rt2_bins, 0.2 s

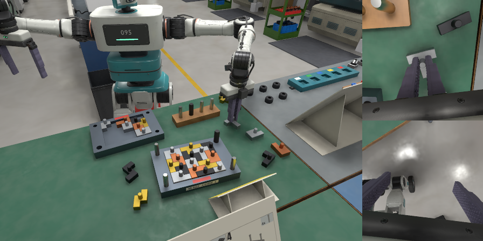R 360 -371 218, 0 0 -100, -26 -97 1, 128. L 454 459 35, 0 0 -100, -44 90 0, 13. Base. Camera 1211 239 638, -78 0 -63, 2 100 -2

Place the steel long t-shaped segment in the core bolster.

0 128 128 128 128 128 128 0 129 124 135 128 128 134 255 128 128 128
